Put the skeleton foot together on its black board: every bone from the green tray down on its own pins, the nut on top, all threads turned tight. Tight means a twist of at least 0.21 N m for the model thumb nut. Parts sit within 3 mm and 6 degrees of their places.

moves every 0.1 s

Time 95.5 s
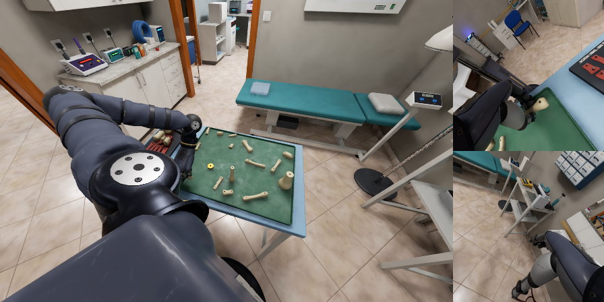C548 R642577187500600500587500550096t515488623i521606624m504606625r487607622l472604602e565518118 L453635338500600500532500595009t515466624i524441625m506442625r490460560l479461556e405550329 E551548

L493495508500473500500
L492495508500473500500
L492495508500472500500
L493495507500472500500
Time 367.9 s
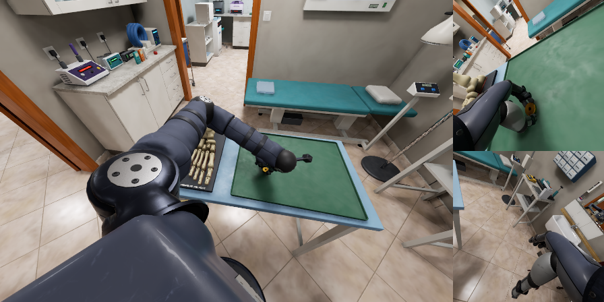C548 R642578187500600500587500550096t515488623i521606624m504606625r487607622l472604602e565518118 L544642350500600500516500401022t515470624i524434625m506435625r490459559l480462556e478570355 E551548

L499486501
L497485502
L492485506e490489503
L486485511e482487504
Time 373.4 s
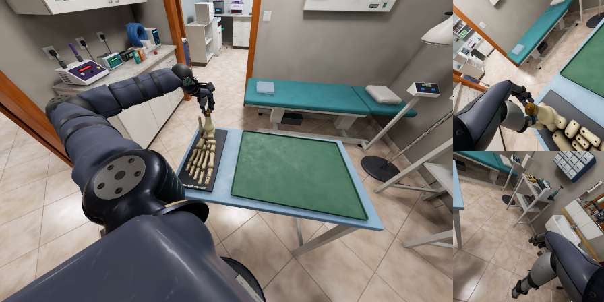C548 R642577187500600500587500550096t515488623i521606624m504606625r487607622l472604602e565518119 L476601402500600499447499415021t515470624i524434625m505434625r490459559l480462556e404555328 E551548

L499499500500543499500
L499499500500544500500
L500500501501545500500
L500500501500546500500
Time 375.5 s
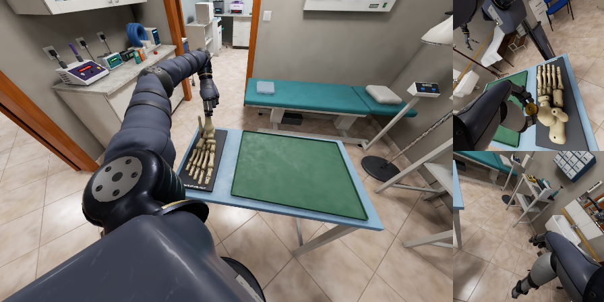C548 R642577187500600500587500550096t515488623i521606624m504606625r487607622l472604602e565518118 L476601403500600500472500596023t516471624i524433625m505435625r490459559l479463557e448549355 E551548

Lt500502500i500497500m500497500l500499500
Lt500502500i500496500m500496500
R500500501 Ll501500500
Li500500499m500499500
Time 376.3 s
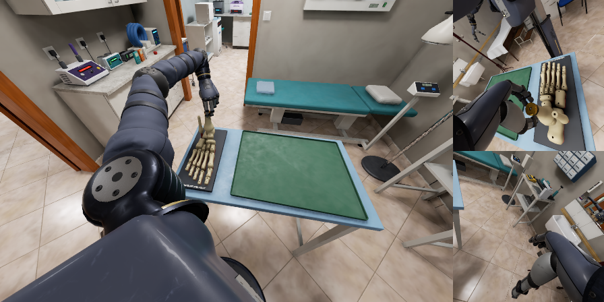C548 R642578187500600500587500550096t515488623i521606624m504606625r487607622l472604602e565518119 L476601403500600500461500592030t516475624i524430625m505431625r490459561l479462557e442549354 E551548

L498499499500445499500r500500502
L499499499500445499500r500500502
L500499499500444499500m500499500l500499501
R501501499 L501499499500445499500r500500502
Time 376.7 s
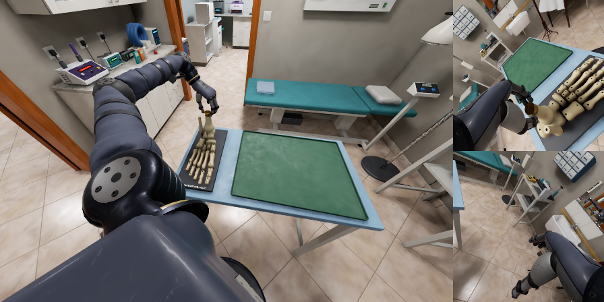C548 R642577187500600500587500550096t515488623i521606624m504606625r487607622l472604602e565518119 L476601403499600499404499527030t516475624i523430625m506431625r490459564l479462558e420553343 E551548

Re500500500 L500499499501446500500r500501501e459515466
R500500500 L500499499501448500500r500501501l500500501
L501499499501451499500
L500500500501454499500
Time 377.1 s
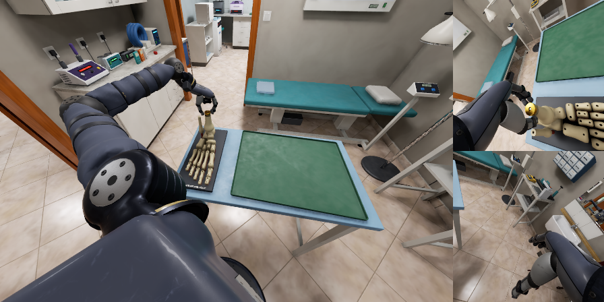C548 R642578187500600500587500550096t515488623i521606624m504606625r487607622l472604602e565518119 L475601403499600499412499453031t516476624i523430625m506430625r490460566l479461560e406558331 E551548

L501500500501456499500e490503488
L501500499500456500500
L501499500500455500500
L501500500500453500500
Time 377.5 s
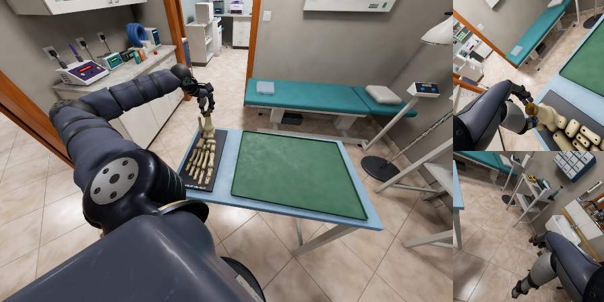C548 R642578187500600500587500550096t515488623i521606624m504606625r487607622l472604602e565518119 L475601402500600499459499409031t516476624i523430625m506430625r490460566l479461560e404557328 E551548

L501500500500452500500
L501500500500449500500
L500500501500446501500
L500500501500444501500
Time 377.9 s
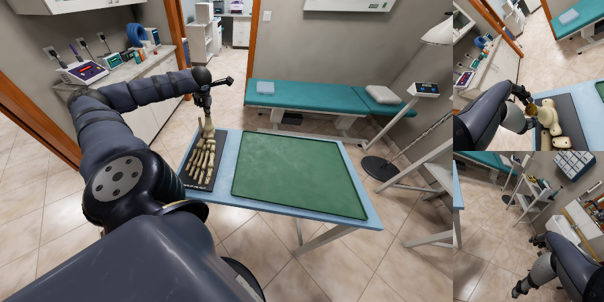C548 R642578187500600500587500550096t515488623i521606624m504606625r487607622l472604602e565518119 L476601402501600500522500403031t516476624i523430625m506430625r490460566l479461560e413554338 E551548

L501501500499444501500
L501501500499444501500
Re500501500 L501500500499448501500e542492523
L500500499499467501500
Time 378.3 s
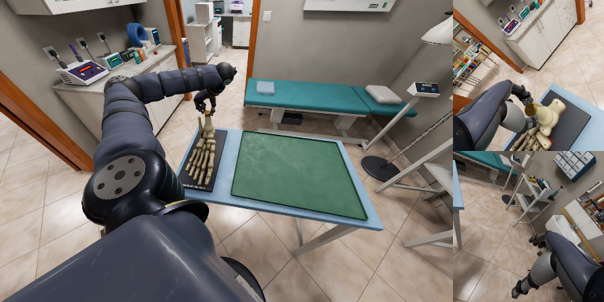C548 R642578187500600500587500550096t515488623i521606624m504606625r487607622l472604602e565518118 L476601403501600501590500457031t516476624i523430625m506430625r490460566l479461560e430551349 E551548

L500499499499487501500
L499500499
hold
Lt499496500i500504500m500504500
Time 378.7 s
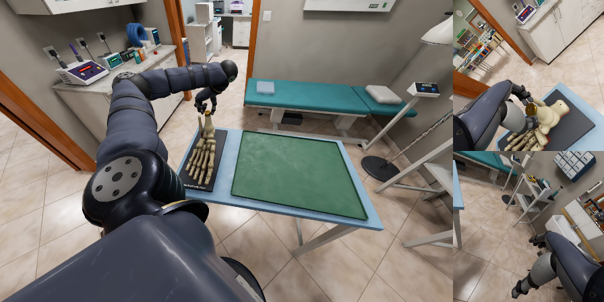C548 R642577187500600500587500550096t515488623i521606624m504606625r487607622l472604602e565518119 L476601403500600500595500468031t516476624i523430625m506430625r490460566l479461560e433550350 E551548

Lt499495500i500505500m500505500
L500500499t500495500m500505500
Lt500500499i501500500m500505500
Lt501494498i500503499m500503499l500500499
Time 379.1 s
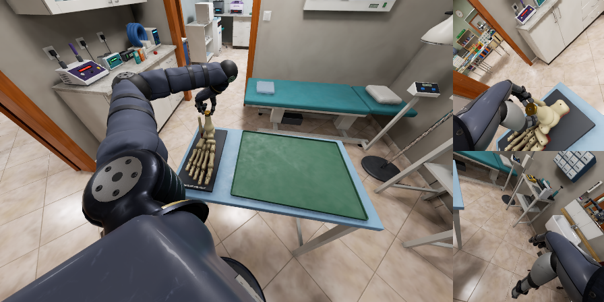C548 R642577187500600500587500550096t515488623i521606624m504606625r487607622l472604602e565518119 L476601402500600500595500468024t515473625i524433626m506434626r490460566l479461560e433550350 E551548

Lt501487496i499506498m500505497r500500497l501500498
L500500500t501484496i499508498m500505497l501500497
Lr500500497
L500500500500504500500i499507498r500500497l501500497
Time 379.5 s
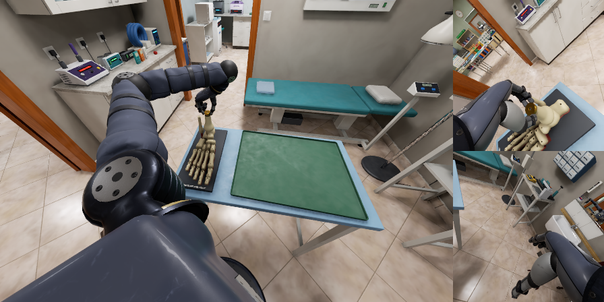C548 R642578187500600500587500550096t515488623i521606624m504606625r487607622l472604602e565518119 L476601402500600500595500468022t515471624i524434625m506435625r490460563l479461557e433550350 E551548

L499500500500523500500m500506498r500500497
L499500500500543499500i498508498r500500497l501500497
L499500500500553499500
R499499500 L499500500500555500500t502484496i499509498r500500497l500500498
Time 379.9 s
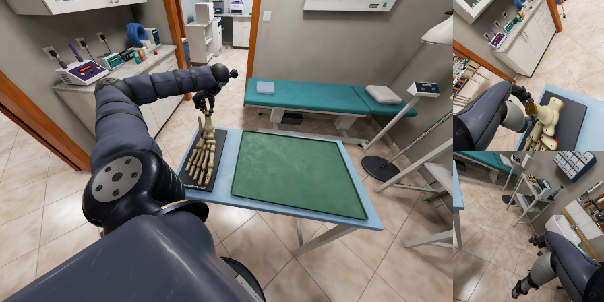C548 R642578187500600500587500550096t515488623i521606624m504606625r487607622l472604602e565518119 L476601402500600499565499424022t515471624i523434625m507435625r491460560l480461554e421553344 E551548

L500500500500556500500l500499498
R500500500 L501500500500555500500r499499498
L500500500501552499500t501484495l500499499e473511472
L500500500500550499500e478505478
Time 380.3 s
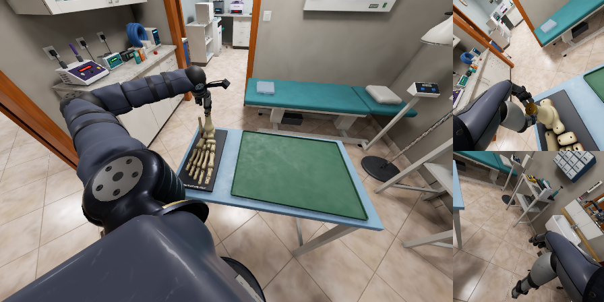C548 R642577187500600500587500550096t515488623i521606624m504606625r487607622l472604602e565518119 L476601402499600500491499400021t515471624i524434625m507435625r490460557l479460552e407556332 E551548

L501500501500547499500
L501500501500544499500m499507497r500499499l500499499
L501500500500543499500
L500500500501543500500
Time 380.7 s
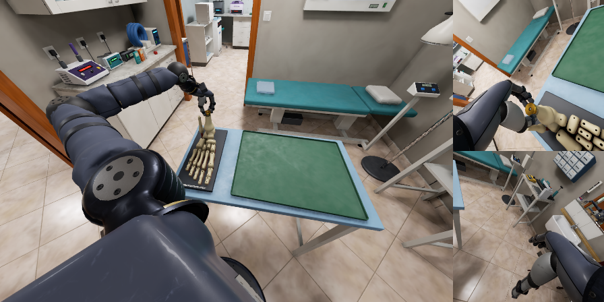C548 R642577187500600500587500550096t515488623i521606624m504606625r487607622l472604602e565518119 L476601402500600499431499427021t514471624i524434625m506435625r490459557l478459551e404556328 E551548

L500500500501543500500m500506498r500498499l500499500
L501500500500545500500
L500500500499549500500
L500500500500553500500
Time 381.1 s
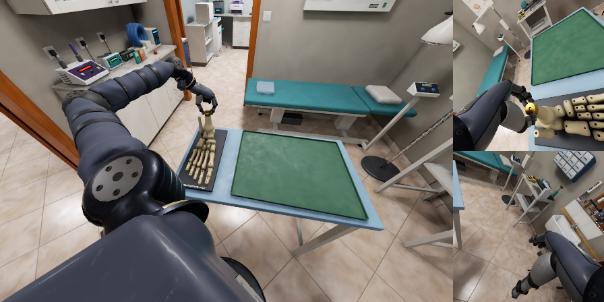C548 R642577187500600500587500550096t515488623i521606624m504606625r487607622l472604602e565518119 L475601403499600500401499486021t515471624i524434625m506435625r490457556l478458551e411555335 E551548

L500500500500555500500
R501500500 L500500500500555500500e550490533
L500500500500555500500
L500500500500555500500e557490526
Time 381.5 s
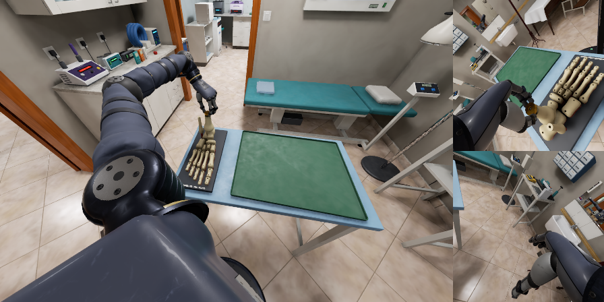C548 R642578187500600500587500550096t515488623i521606624m504606625r487607622l472604602e565518118 L475601403500600500416500554021t515470624i524434625m506435625r490457556l478458551e430552349 E551548

L500501499500556501500
L500500499500546501500
L500500499500524501500
hold
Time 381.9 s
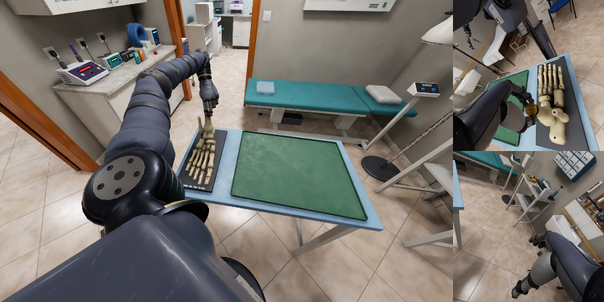C548 R642578187500600500587500550096t515488623i521606624m504606625r487607622l472604602e565518118 L476602403501600500472501596021t515471624i524434625m506435625r490457556l478458551e447550355 E551548

hold
R499500498 L500500500500500501500e503495499
Le502496499
R500500499
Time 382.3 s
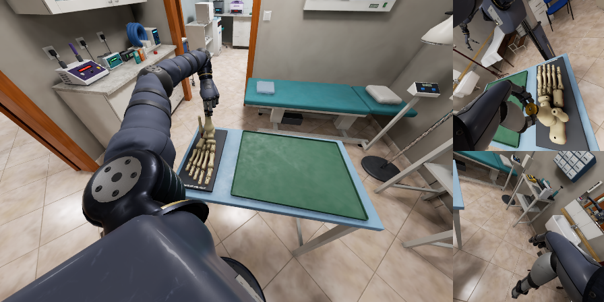C548 R642578187500600500587500550096t515488623i521606624m504606625r487607622l472604602e565518118 L476601403500600500473501596021t515471624i524434625m506435625r490457556l478458551e448548355 E551548

hold
hold
hold
hold
L499500499
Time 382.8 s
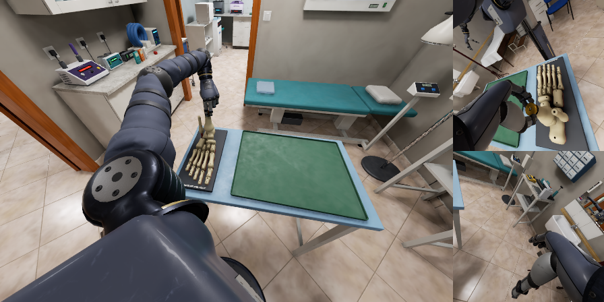C548 R642577187500600500587500550096t515488623i521606624m504606625r487607622l472604602e565518118 L476601403500600500472500596021t515471624i524434625m506435625r490457556l478458551e448548355 E551548

R500500501 L498500499
hold
R500500500
hold
Lt502487497i498507498m500504499
Lt501495499i499503499m500502499
Lt500501500i500499500m500499500
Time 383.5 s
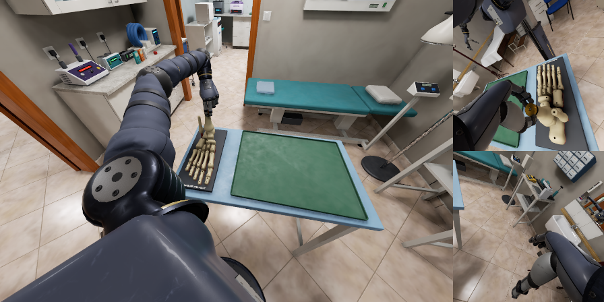C548 R642578187500600500587500550096t515488623i521606624m504606625r487607622l472604602e565518119 L476601403500600500472500596022t515471624i523434625m506435625r490457556l478458551e447548355 E551548

Lt500502500i501498500m500498500
Lt500503500i501497500m500497500
Li500497500m500497500
hold
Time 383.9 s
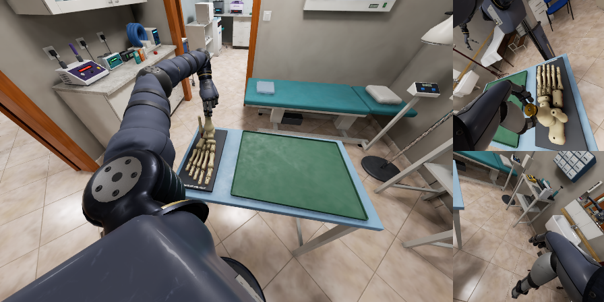C548 R642578187500600500587500550096t515488623i521606624m504606625r487607622l472604602e565518119 L475601403500600500472500596028t514475624i524431625m506432625r490457556l478458551e447549355 E551548

hold
R500500499 L501500500500498500500t500501500r500501502l500501501
L501500500500480500500t501501500r500502506l500501503
L500500500501458500500m500499500r500501505l500501503
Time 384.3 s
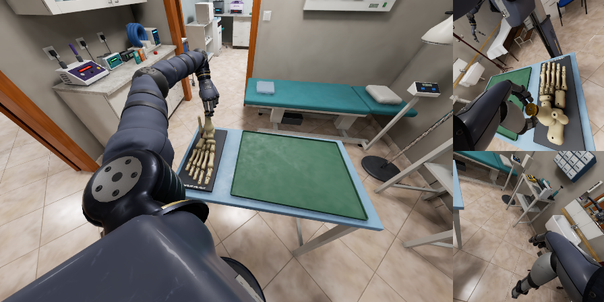C548 R642578187500600500587500550096t515488623i521606624m504606625r487607622l472604602e564518118 L475601403499600500454500589030t515475624i524430625m506431625r490459559l478459553e444549354 E551548

L498499500501447500500r500501503l501502506
L498499500500444499500r500500502
L499499499500444499500r500500502l500500503
L500499499500444499500r500500502l500500502
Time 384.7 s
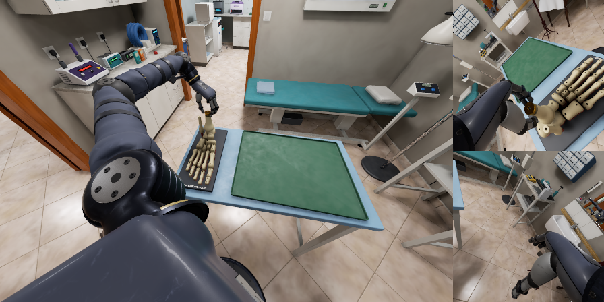C548 R642577187500600500587500550096t515488623i521606624m504606625r487607622l472604602e565518118 L475601403498600500404499527031t515476624i524430625m506430625r490459563l478461558e423552345 E551548

L501499499501445499500r500500502
L500499499501446499500r500500502e464514467
L499499499501449499500r500500502
R500500501 L500499500501453499500
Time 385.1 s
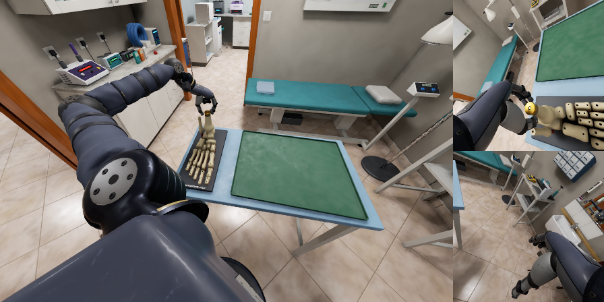C548 R642577187500600500587500550096t515488623i521606624m504606625r487607622l472604602e565518119 L475601403499600500412499452031t515476624i524430625m506430625r490459565l478461559e407557332 E551548

L501500500501456499500r500501501
L502499500501457499500e493502491
L501499499500457500500
L500499500500455500500
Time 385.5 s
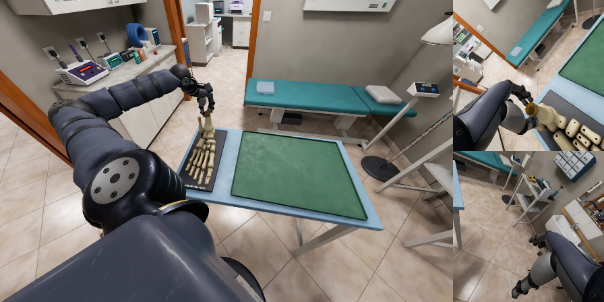C548 R642578187500600500587500550096t515488623i521606624m504606625r487607622l472604602e565518119 L475601402500600500451500413031t515476624i524430625m506430625r490460566l478461559e403558328 E551548

L500501500500453500500
L501500501500451500500
L501500501500448500500
L501501500500445501500
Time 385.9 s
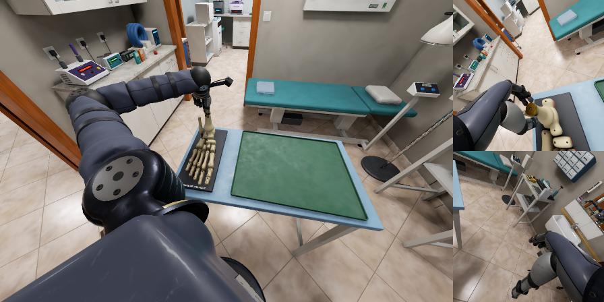C548 R642578187500600500587500550096t515488623i521606624m504606625r487607622l472604602e565518119 L475601402501600500530500405031t515476624i524430625m506430625r490460566l478461559e410555335 E551548

L501501500499444501500
L501500500499444501500
L500500500499444501500
Re500501500 L500500500499454501500e537494520
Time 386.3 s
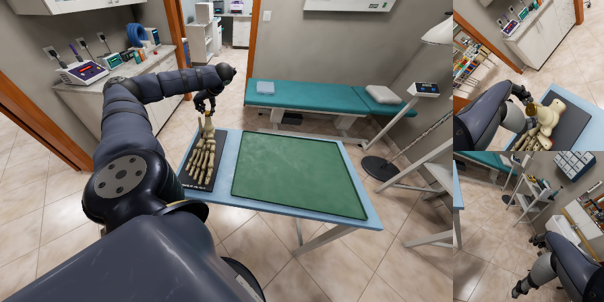C548 R642578187500600500587500550096t515488623i521606624m504606625r487607622l472604602e565518119 L475601402501600501590500456031t515476624i524430625m506430625r490460566l478461559e427552348 E551548

L501500499499476501500
L500499499
hold
hold
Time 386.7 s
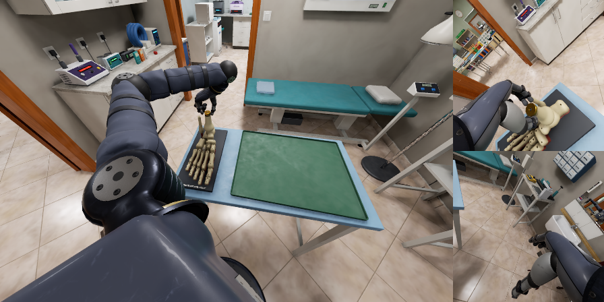C548 R642577187500600500587500550096t515488623i521606624m504606625r487607622l472604602e565518119 L476601402500600500595500467031t515476624i524430625m506430625r490460566l478461559e433551350 E551548

Lt500495500i500505500m500505500
hold
Li500505500
Lt500501500i500506500m500505500
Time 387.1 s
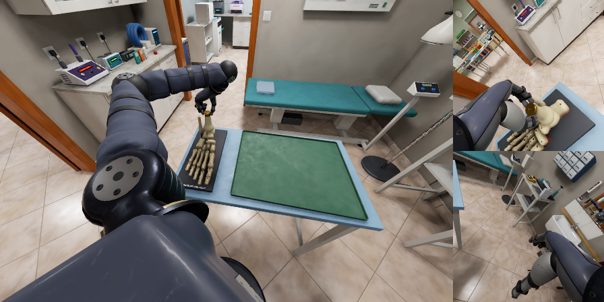C548 R642578187500600500587500550096t515488623i521606624m504606625r487607622l472604602e565518119 L476601402500600500594500467024t515473625i524434626m506434625r490460566l478461559e432551350 E551548

Lt500497499i500502499m500501499
Lt501490498i499504499m500503499r500500499l501500499
Lt502482496i499506498m500505498r500500497l501500497
L500500500t502481495i499508498m500506498
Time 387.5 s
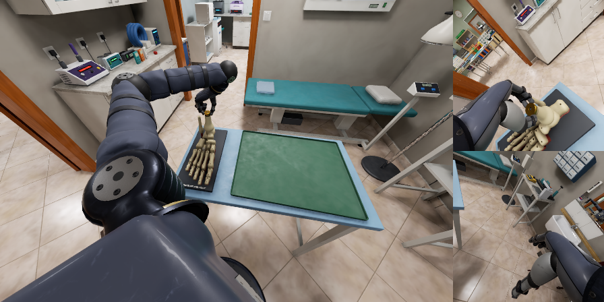C548 R642578187500600500587500550096t515488623i521606624m504606625r487607622l472604602e565518119 L476601402500600500594500467022t515472624i524435626m506435625r490460564l479461557e432551350 E551548

Lt502482495i499509497m500508497r500500497
Li498510497r500500497l501500498
L499500500500510500500l501499498
L499500500500531500500r500500497l500499498
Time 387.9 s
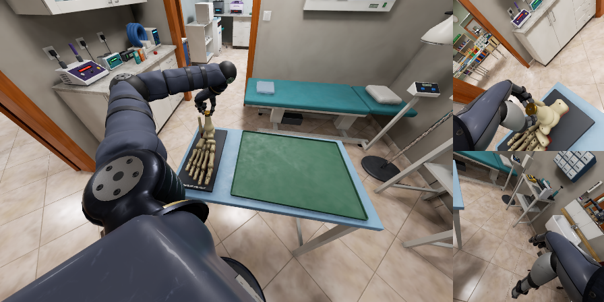C548 R642578187500600500587500550096t515488623i521606624m504606625r487607622l472604602e565518119 L476601402500600500593500462021t515472624i524435625m506436625r491460561l479461555e431551350 E551548

L499500500500548500500t502482495r500500497l500500498
L499500500500554500500
R499499499 L500500500500556500500r500499498l500499498
L500500500500556500500
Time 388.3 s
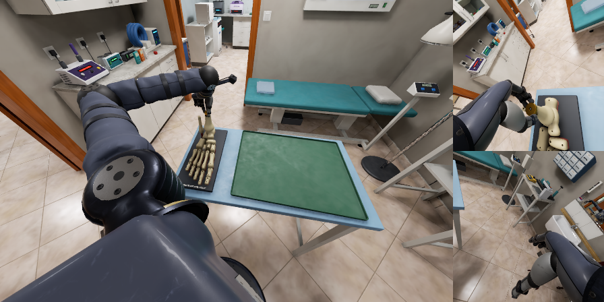C548 R642577187500600500587500550096t515488623i521606624m504606625r487607622l472604602e565518119 L476601402499600499531500405021t516472624i524435625m506437625r491460558l479460552e415554339 E551548

L500500500500554499500e468509469
L500501500500551499500r499499499l500499499
L500500500500549499500
L500500500500546499500
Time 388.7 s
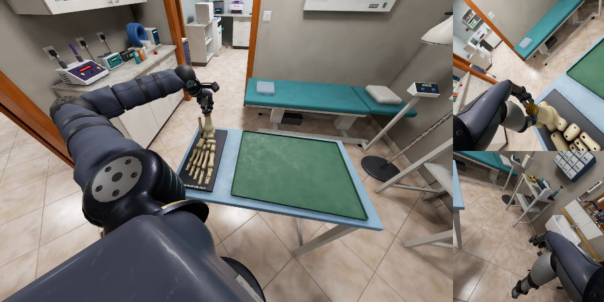C548 R642577187500600500587500550096t515488623i521606624m504606625r487607622l472604602e565518118 L475601402499600500466499406021t516471624i524435625m506436625r490459557l478459551e405556329 E551548

L500500500500544499500r500499499
R501500501 L500500499500542499500
L500500499500542499500
R500500500 L500501500499543500500
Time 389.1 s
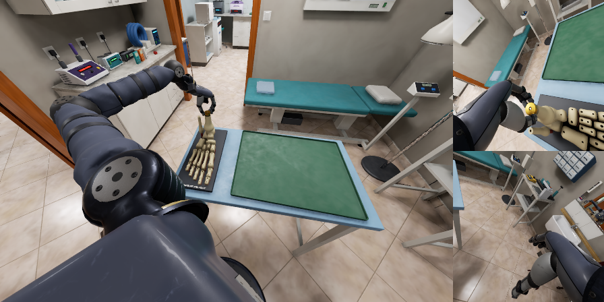C548 R642577187500600500587500550096t515488623i521606624m504606625r487607622l472604602e565518118 L475601403500600500417500444021t516471624i524434626m506436625r490458556l478458551e405556329 E551548

L500501500499547500500
L499500499500551500500
L499500499500554500500
L500501499500555500500
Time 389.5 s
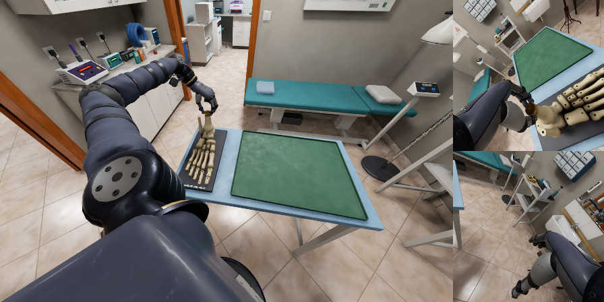C548 R642577187500600500587500550096t515488623i521606624m504606625r487607622l472604602e565518118 L475601403500600500403500524021t515471624i524434626m506436625r490458556l478458551e416554340 E551548

L500501499500555500500
L499500499500555500500e556490530
L499500499500556501500
L499500499500554501500
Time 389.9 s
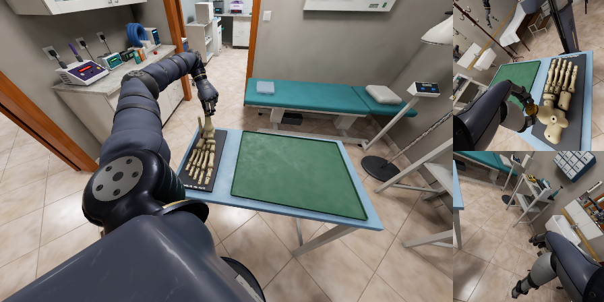C548 R642578187500600500587500550096t515488623i521606624m504606625r487607622l472604602e565518118 L475601403501600501442500582021t514471624i524434626m506435625r490458556l478458551e438550352 E551548

L499500499499537501500e538495512
L499500499499516501500
hold
hold
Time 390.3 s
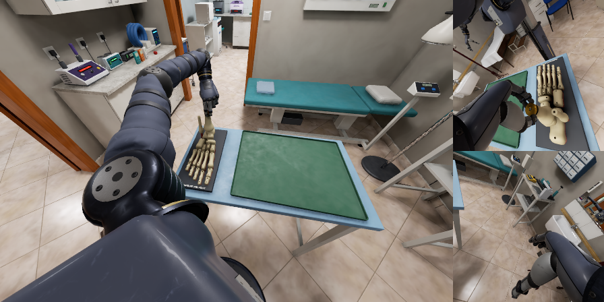C548 R642578187500600500587500550096t515488623i521606624m504606625r487607622l472604602e565518118 L476601403501600499473501596021t515471624i524435625m506436625r490458556l478458551e448549355 E551548

Lt501485496i499508498m500506498r500499500
Lt501494498i500504499m500503499
Lt500501500i500499500m500499500r500501500
Lt500502500i500498500m500498500r500501500
Lt500502500i500496500m500497500
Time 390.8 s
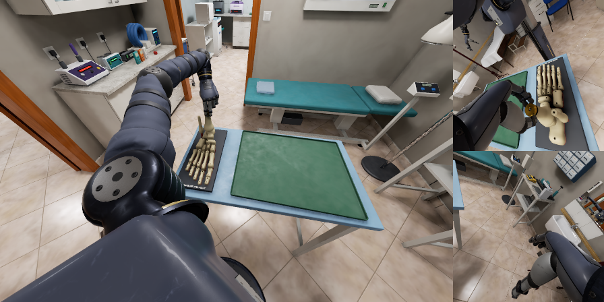C548 R642578187500600500587500550096t515488623i521606624m504606625r487607622l472604602e565518119 L475601403500600499473501596026t514474625i524433625m506434625r490458556l478458551e448549355 E551548

Lt501503500i500496500m500496500
hold
R500500499 L501500500
L501500500501498500500r500500503l500500503
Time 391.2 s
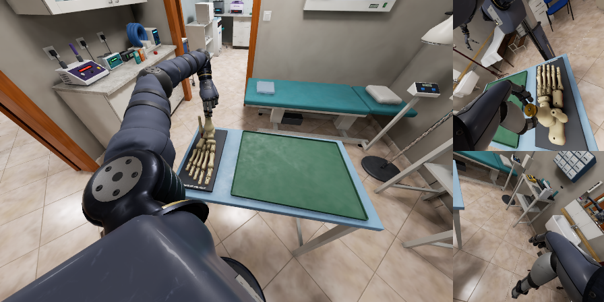C548 R642578187500600500587500550096t515488623i521606624m504606625r487607622l472604602e565518118 L475601403500600499472500596031t515477625i524430626m506431625r490458556l478458551e448549355 E551548

L501500500501482500500r500501504l500501503
L500500500500460500500r500501507l501502506
L498500500500448500500
L497499500500444500500r500500504l500500503
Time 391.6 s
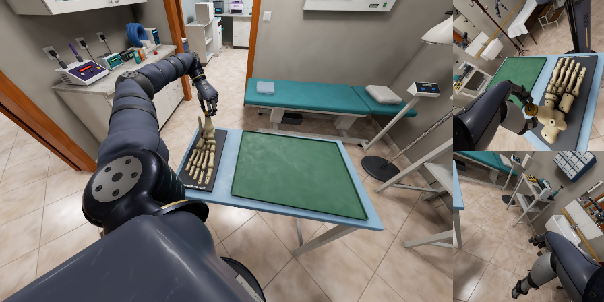C548 R642577187500600500587500550096t515488623i521606624m504606625r487607622l472604602e565518118 L475602403499600500424499565032t515477625i524430626m506431625r490460563l479460557e435550351 E551548

L499499499500444499500l500500502
L500499499501444499500r500500502
L501499499501445499500e455513465
L500499499501446499500l500501501
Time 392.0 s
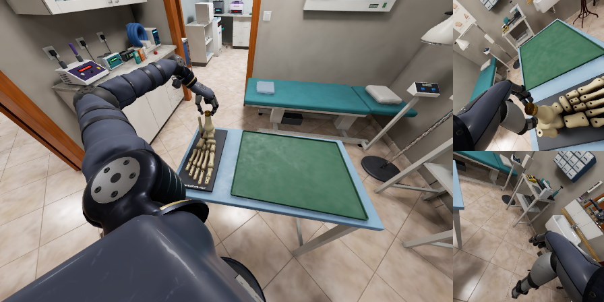C548 R642577187500600500587500550096t515488623i521606624m504606625r487607622l472604602e565518119 L475601403499600499401499490032t515477625i524430626m506431625r490459566l479460559e413554338 E551548

R500500501 L500499499501449499500e472511472
L500499500501452499500
L501499500501455499500
L500500499500457499500
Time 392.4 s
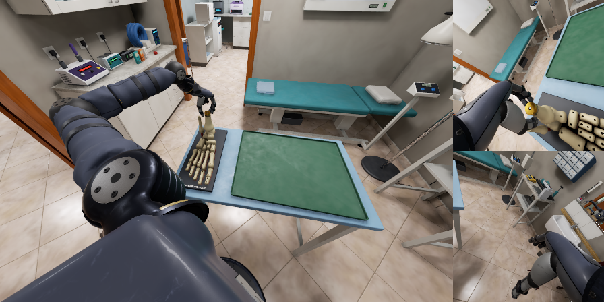C548 R642577187500600500587500550096t515488623i521606624m504606625r487607622l472604602e565518119 L475601402499600500431499428032t515477625i524430626m506431625r490460566l479461559e404557328 E551548

L501499499500457499500e498501497
L501500500500456500500
L501500501500454500500
L501500501500451501500
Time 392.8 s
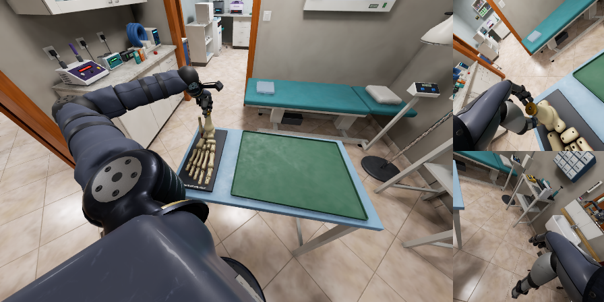C548 R642577187500600500587500550096t515488623i521606624m504606625r487607622l472604602e565518119 L475601402501600499490500401032t515477625i524430626m506431625r490460566l479461559e405556330 E551548

L501500500500447501500
L501500500500445501500
L501500501500444501500
L501500500499444501500
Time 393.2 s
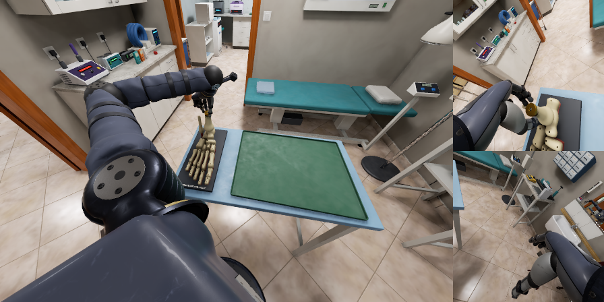C548 R642577187500600500587500550096t515488623i521606624m504606625r487607622l472604602e565518119 L476601403501600501565500424032t515477625i524430626m506431625r490460566l479461559e418553342 E551548

L500501500499444501500
Re500500500 L500501500499453501500e537493520
L501500499499474501500
hold
